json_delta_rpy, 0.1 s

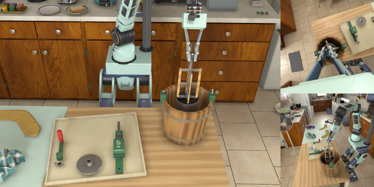R 486 331 442, 40 -1 -92, 0 -100 1, 11. Base. Camera 1650 133 1117, -80 -2 -60, -2 100 0

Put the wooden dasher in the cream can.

{"arm": {"position": {"x": -0.1, "y": -0.5, "z": -9.1}, "grip": 0.00}}
